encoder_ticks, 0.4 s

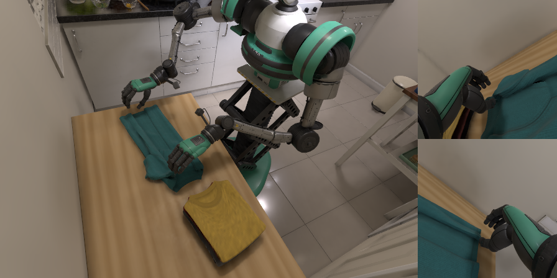R joints 55 60 -78 112 -13 -48 93, 571 -200 847, 52 4 -86, 86 2 52, 35, tips 15 22 124, 21 72 125, 4 72 125, -13 73 122, -27 75 110. L joints 10 20 -26 114 -26 -54 48, 555 153 846, 51 7 -85, -85 -9 -52, 36, tips 15 -21 124, 21 -72 125, 4 -72 126, -12 -73 122, -28 -75 109. Torso joints 249. Base. Camera 749 517 1485, -43 -49 -76, -82 56 11
2674,2736,1157,3324,1905,1500,3105,35,15,22,124,21,72,125,4,72,125,-13,73,122,-27,75,110,2164,2279,1752,3343,1754,1429,2592,36,15,-21,124,21,-72,125,4,-72,126,-12,-73,122,-28,-75,109,249,0,0,2048

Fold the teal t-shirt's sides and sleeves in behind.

2743,2748,1157,3348,2094,1477,2985,35,15,22,124,21,71,125,4,72,125,-13,73,122,-27,75,110,2221,2287,1756,3372,1873,1315,2520,36,15,-22,124,21,-72,125,4,-72,126,-12,-73,122,-28,-75,109,250,0,0,2048
